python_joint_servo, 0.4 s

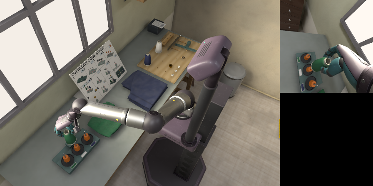R joints -84 62 -76 71 -101 -55 146, 501 501 260, 0 -1 -100, 72 70 0, 35, tips 15 21 124, 24 71 126, 6 71 125, -10 43 56, -22 41 51. Torso joints 710. Base. Camera -130 773 1363, 33 -51 -79, -84 -54 1
arm.servo_j([-1.461, 1.089, -1.328, 1.241, -1.765, -0.957, 2.544])
arm.gripper.move(0.035)
arm.move_thumb(0.015, 0.021, 0.124)
arm.move_index(0.024, 0.071, 0.126)
arm.move_middle(0.006, 0.071, 0.125)
arm.move_ring(-0.010, 0.043, 0.056)
arm.move_little(-0.022, 0.041, 0.051)
torso.move(0.710)
base.move(0.000, 0.000, 0.000)

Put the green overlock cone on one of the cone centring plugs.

arm.servo_j([-1.395, 1.194, -1.298, 0.985, -1.769, -0.963, 2.689])
arm.gripper.move(0.020)
arm.move_thumb(0.017, 0.039, 0.120)
arm.move_index(0.023, 0.061, 0.124)
arm.move_middle(0.006, 0.063, 0.122)
arm.move_ring(-0.010, 0.044, 0.055)
arm.move_little(-0.021, 0.041, 0.051)
